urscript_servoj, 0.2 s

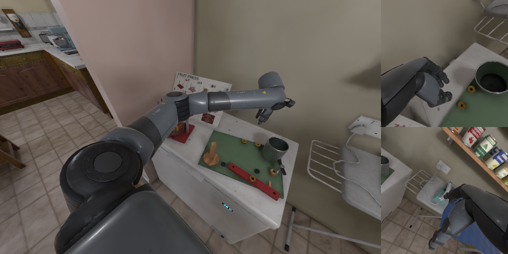R joints 6 76 32 125 79 -97 28, 467 -413 364, 0 0 -100, 100 0 0, 96, tips 17 -13 122, 29 106 123, 6 107 125, -18 107 121. L joints 70 42 -59 80 58 -75 49, 713 111 180, -14 0 -99, -99 5 14, 21, tips 17 -28 123, 25 -65 125, 6 -65 125, -14 -66 121. Torso joints 683. Base. Head 42 43. Camera 112 55 593, 54 48 -69, 67 -75 0
servoj([0.0971, 1.3204, 0.5635, 2.1730, 1.3775, -1.6953, 0.4803]) # right
rq_move(0) # right
set_thumb([0.017, -0.013, 0.122]) # right
set_index([0.029, 0.106, 0.123]) # right
set_middle([0.006, 0.107, 0.125]) # right
set_ring([-0.018, 0.107, 0.121]) # right
servoj([1.2269, 0.7288, -1.0372, 1.4009, 1.0142, -1.3025, 0.8494]) # left
rq_move(200) # left
set_thumb([0.017, -0.028, 0.123]) # left
set_index([0.025, -0.065, 0.125]) # left
set_middle([0.006, -0.065, 0.125]) # left
set_ring([-0.014, -0.066, 0.121]) # left
set_torso([0.683])
set_base([0.000, 0.000, 0.0000])
set_head([0.7280, 0.7561])

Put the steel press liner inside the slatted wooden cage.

servoj([0.0981, 1.3206, 0.5642, 2.1720, 1.3791, -1.6961, 0.4802]) # right
servoj([1.2989, 0.5968, -1.0807, 1.2825, 1.0002, -1.3050, 0.8925]) # left
rq_move(199) # left
set_ring([-0.015, -0.065, 0.121]) # left
